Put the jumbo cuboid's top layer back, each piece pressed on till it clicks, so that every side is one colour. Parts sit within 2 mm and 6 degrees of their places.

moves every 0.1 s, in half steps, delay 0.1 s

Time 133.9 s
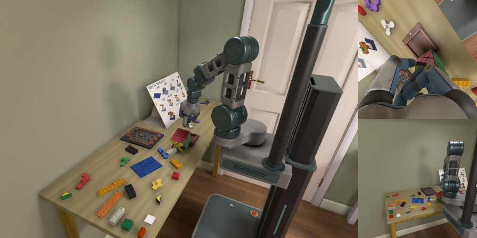C529 R521645504489596525461519410016t500482657i477500597m500517657r514500631e560534446

hold
hold
hold
R500488500
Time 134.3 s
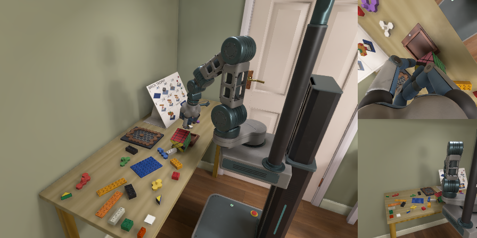C529 R521646505489596526461519410016t500482657i477500597m500517657r514500631e560534446

R502476504500502500500
R518470520500504500500
R536474542500508500500
R551482564500512500500
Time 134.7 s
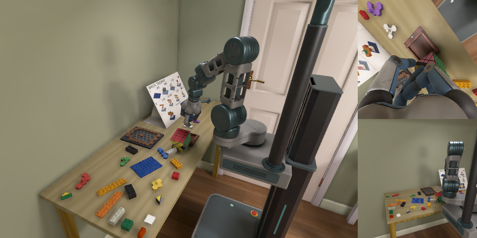C529 R524641507489596526459519411016t500482657i477500597m500517657r514500631e562534444

R563492577500516500500e492502534
R567506581500518500500e490502552
R567520581500520500500e491504568
R563534577500522500500e481500584
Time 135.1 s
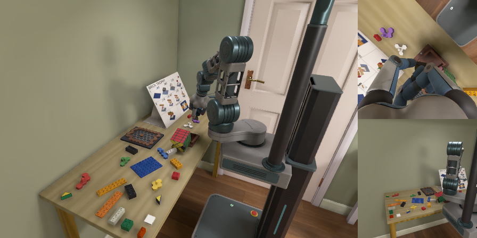C529 R537641523492596527449519416016t500482657i477500597m500517657r514500631e558534449

R559544570500522500500
R551562560500520500500
R540574546502516500500
R524576528502512500500
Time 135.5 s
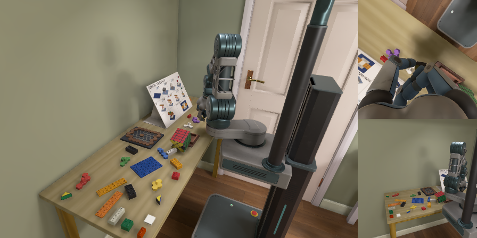C529 R549654539496596527436518425016t500482657i477500597m500517657r514500631e554535476

R514570514502510500500
R506560506
R500550502502504498500
R498536500
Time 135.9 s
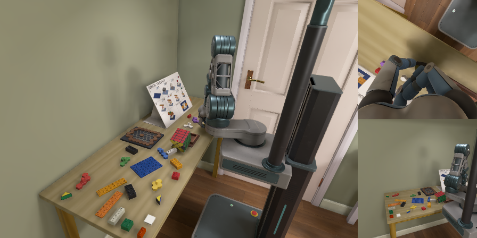C529 R551667541498596528432519429016t500482657i477500597m500517657r514500631e554539492

R498522498500500500500
R500510498
Re513536434
hold
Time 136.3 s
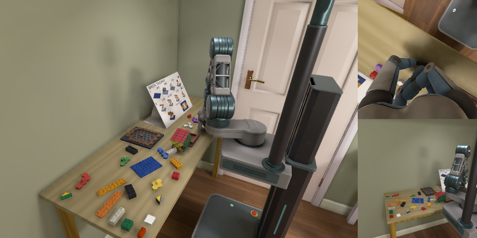C529 R551671541498596527432519429016t500482657i477500597m500517657r514500631e554541496

hold
hold
R500502506
Rt500489499m500507500
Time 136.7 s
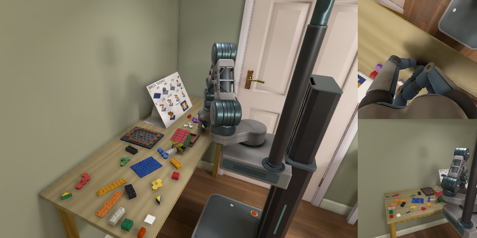C529 R551671541498596528432519429016t500482657i477500597m500517657r514500631e555545487

Rt500491497
Rt500491497m500507499
Rt500492500m500507500
Rt500497502m500506500
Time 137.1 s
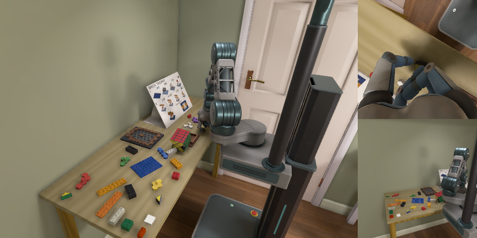C529 R551671541498596528432519429033t500472655i477500597m500524657r514500631e555545487

Rt500499503
Rt500502502
hold
hold
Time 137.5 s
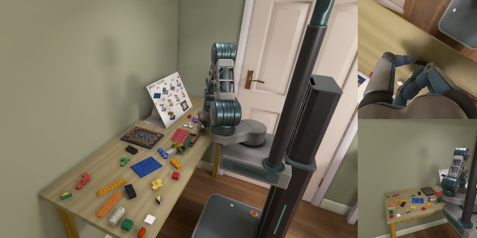C529 R551671541498596528432519429038t500471658i477500597m500528657r514500631e555545487

hold
R500486500
R500470500
R498448496502504502500
R494430490504510506500
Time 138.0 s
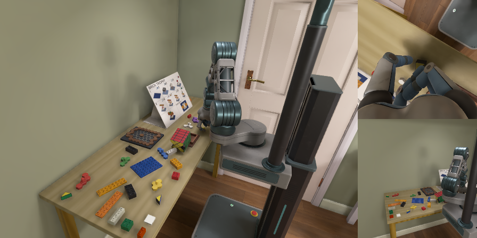C529 R551666541498596528432519429038t500472658i477500597m500528657r514500631e556542482

R482418474508518512500
R472418458512526516500
R460426442516534520500e523476374
R455438432520538520500e537486372
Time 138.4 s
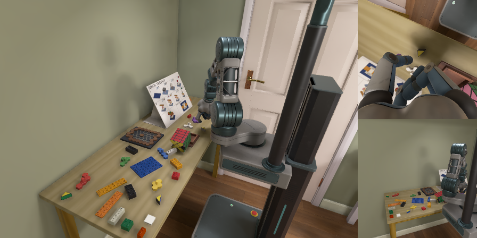C529 R547649534494593536420517442038t500472658i477500597m500528657r514500631e559535458

R451448426524540520500e547492386
R447460424524542518500e547498408
R443474420526544516500e531504440
R441484420530544514500e500512462
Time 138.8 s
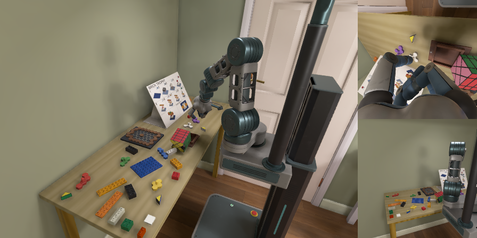C529 R536639519494585553405512470038t500472658i477500597m500528657r514500631e568535439

R439494419530544512500e460520474
R439504421530542510500e422534471
R441514424530542506500
R443520426530540502500
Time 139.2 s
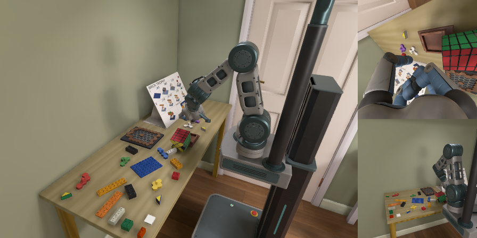C529 R526637504504573568400507499038t500472658i477500597m500528657r514500631e560538434

R443526428528538500500
R447532432524536500500
R451534438520532498500
R456532446518526498500
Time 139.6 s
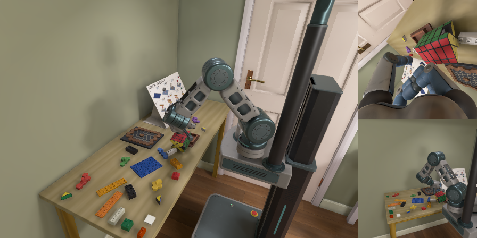C529 R513642487526557578405502530038t500472658i477500597m500528657r514500631e531557422

R464528456514518498500
R472524464508514498500
R480516474504510498500
R486512484504506498500
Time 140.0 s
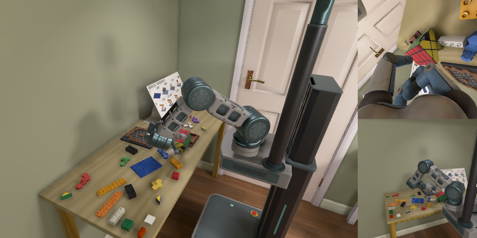C529 R506648478537550578410500543038t500472658i477500597m500528657r514500631e520569416

R494506492502502500500
hold
hold
hold
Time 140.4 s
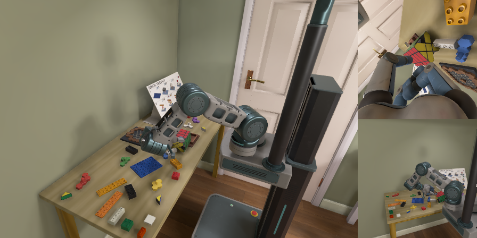C529 R505649476538549579410499544038t500472658i477500597m500528657r514500631e519571416

hold
Rt500484500m500510500r493500508
Rt500483501m500511501r489500511
Rt500482501m500512502r488500511
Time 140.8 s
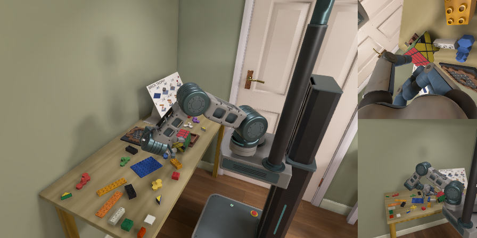C529 R505649476538549578410499544056t500460658i477500598m500535657r509500637e519571416

Rt500481499m500513501r488500510
Rt500485499m500512500r487500509
Rt500489499m500511500r486500509
Rm500511500r487500507
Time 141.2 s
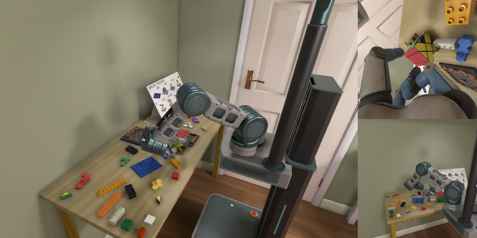C529 R505649476538549578410499544088t500442658i477500598m500548658r495500648e519571416

Rm500512499r488500505
Rr489500504
Rr489500503
Rr489500503
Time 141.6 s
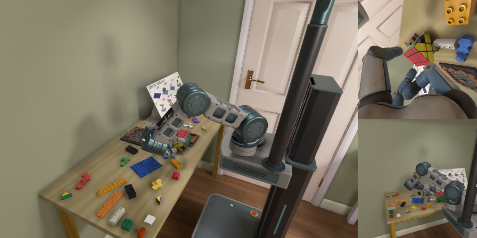C529 R505649476538549578410499544100t500440658i477500598m500559657r481500654e519571416

Rr489500503
Rr489500502
R502504504r489500502
R506512510r489500501
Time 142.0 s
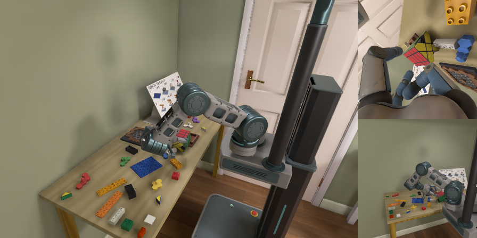C529 R505649476538549578410499544101t500440658i477500598m500560657r469500657e519571416

R510522520r489500501
R516530530r489500500
R516534532r492500500
R516532530
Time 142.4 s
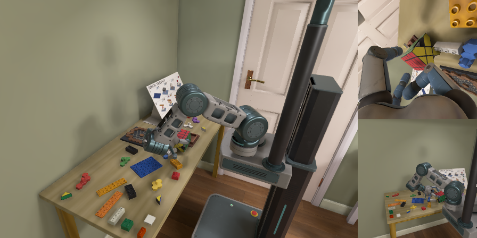C529 R508655482539549578410499544101t500440658i477500598m500560657r457500657e518573419

R514528524
R510520516
R504510510
hold
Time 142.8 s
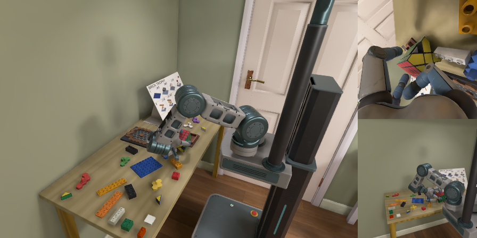C529 R510659485538549579410499544101t500440658i477500598m500560657r455500657e517575421

hold
hold
Rt500515500m500487500r506500500
hold
Rm500487500r506500500
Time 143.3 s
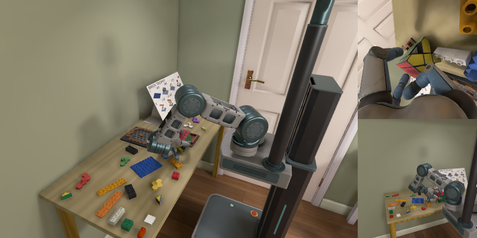C529 R510659486538549578410499544083t500451658i477500598m500552658r458500657e517575421

Rm500491500
Rt500503499
Rt500504499m500492500
Rt500505499m500489499
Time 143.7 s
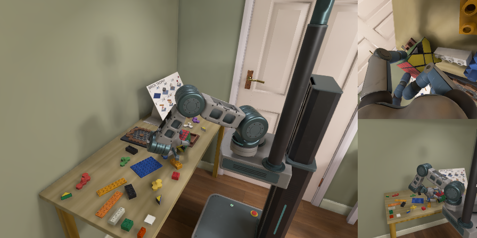C529 R510659485538549578410499544074t500454657i477500598m500547658r461500657e517575421

Rt500506499m500487498
Rt500507499m500486497
Rt500508499m500484496
Rt500509499
hold
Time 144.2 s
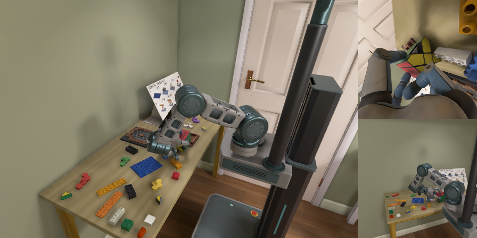C529 R510659485538549578410499544072t500453658i477500598m500545658r461500657e517575421

hold
Rt500503499m500497499r506500500
Rt500504498m500496498
Rt500506498m500494498
Rt500507498m500492498
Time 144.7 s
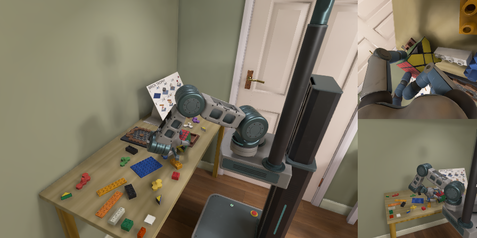C529 R510659485538549578410499544074t500454657i477500598m500546657r466500657e517575421

Rt500508499m500489498r503500500
Rt500509499m500487497r504500500
hold
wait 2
R502496504496500502500t500501500m500495500r501500499
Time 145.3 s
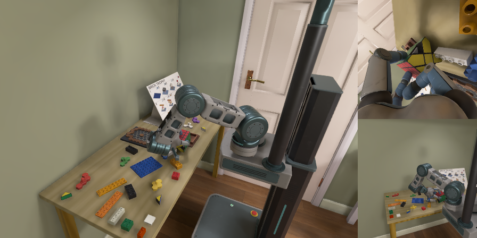C529 R510659485538549579410499544073t500454657i477500598m500546657r467500658e517575421

R504490508492500504500m500493500
R506484512486500506500t500502500m500490500r502500498
R506480512482500508500t500504499m500488499r503500498
R508474514478500510500t500506499m500487498r503500499
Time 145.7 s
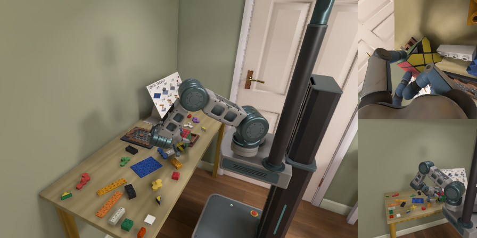C529 R511657487536557574410500544073t500452658i477500598m500544659r468500656e521567425

R510472516476500512500t500509498m500487496r500500501
R510470518474500514500
R510472518472500514500
R510472520470500514500
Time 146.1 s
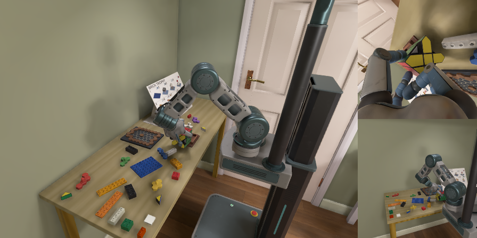C529 R513651491530573561410500544073t500453658i477500598m500544658r468500657e532553433

R512476522470500512500t500503500m500499499r499500500
R512478522472500512500t500505499m500498498
R512478522472500514500t500506499m500496498
R512480522470500514500t500508499m500493497
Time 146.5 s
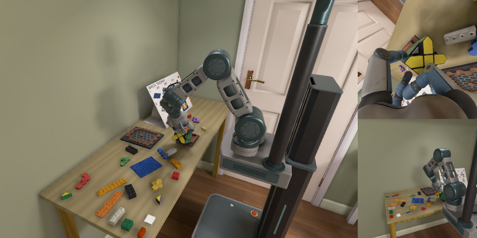C529 R515647495522587544410501544074t500454658i477500598m500547658r467500657e544544440

R514482524470500514500t500508499m500489497
R512486526470500514500t500508499m500486497
R512486526470500516500
R514488526470500516500
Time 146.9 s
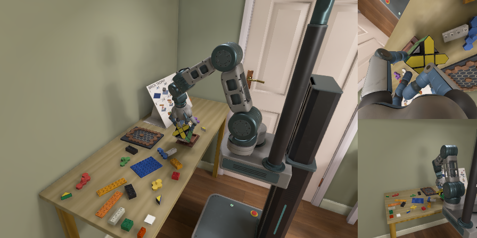C529 R517645499513596524410501543073t500455658i477500598m500546657r467500657e552539446

R516492526470500514500
R514494526470500514500
R512496528470500514500
R514498528470500516500
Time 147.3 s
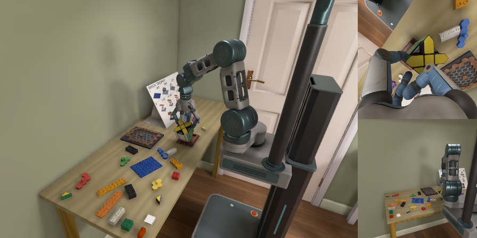C529 R520644504503600503410501543073t500455658i477500598m500546657r467500657e553538455

R516500528470500516500e502512558
R516502528470500514500
R516504526470500514500
R512508528470500516500
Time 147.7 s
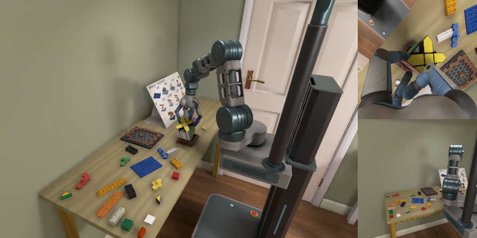C529 R522644509493598481409502542073t500455658i477500598m500546657r467500657e553540468

R512510526470500516500
R514510524470500514500
R514512524470500514500
R514516524470500516500
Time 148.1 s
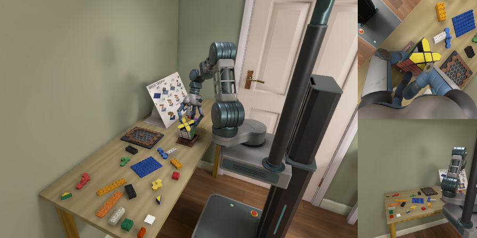C529 R524646513484591463409502542073t500455658i477500598m500546657r467500657e553544482

R514516524470502516500
R512516520472500514500
R510516518476500512500
R508516514480500510500
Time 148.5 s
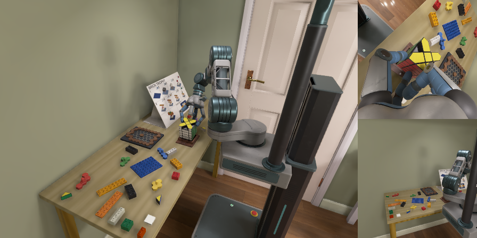C529 R527650518475578443409501542073t500455658i477500598m500546657r467500657e556553506

R506512512482500510500
R504510508486500508500
R504508506490502504500
R502504502494502502500
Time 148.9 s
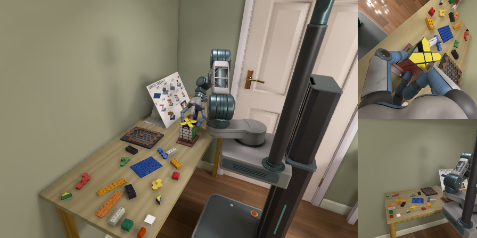C529 R528652520471571435409501542073t500455658i477500598m500546657r467500657e558558517

hold
R500498500
hold
hold
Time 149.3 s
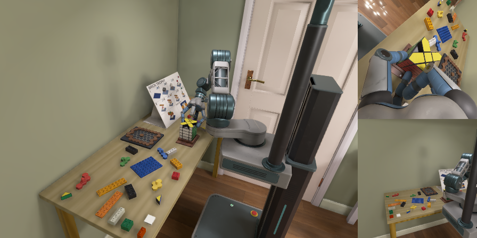C529 R528652520470570435409501542073t500455658i477500598m500546657r467500657e559558518

R500500500498498500500
R502500500496498502500
R502500502
R502502502496500502500
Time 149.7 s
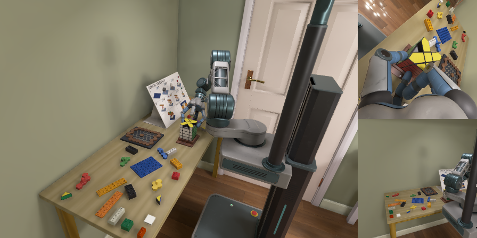C529 R528652520470568433409501541073t500455658i477500598m500546657r467500657e559559519

R502502502496498502500
R502502502496498502500
hold
R500500500498500500500t500500499m500495500r501500500
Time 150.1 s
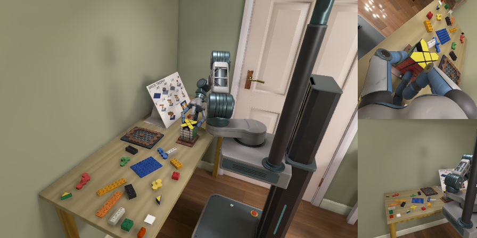C529 R528652520470567432408501540073t500455658i477500598m500546657r467500657e559560521

Rm500492500
Rt500501498m500490500
Rt500503498m500489499r502500500
Rt500506498m500487498r503500500
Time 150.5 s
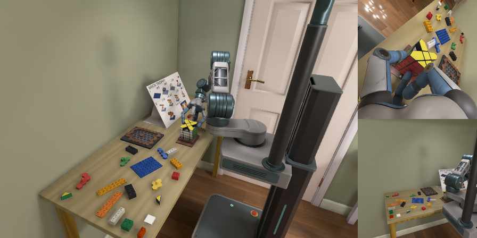C529 R528652520470566431409501540074t500452657i477500598m500545659r467500658e559560522

Rt500508499m500486497
Rt500510500m500487497r504500500
Rt500512500m500488497
Rt500513500m500489497r504500499
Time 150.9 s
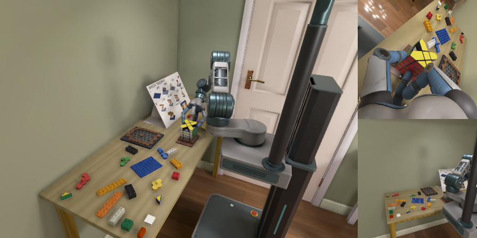C529 R528652520470566431409501540072t500454658i477500598m500545659r468500658e559560522

Rt500513499m500490497
hold
hold
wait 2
R500500504494500504500
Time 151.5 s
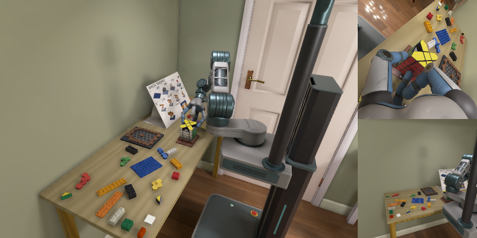C529 R528652520471566431408502540072t500456659i477500598m500548659r470500657e559560522

R502500504488500506500
R502500504486500508500
R500500502488502508500
R500502500486502508500t500498498m500494498r497500500
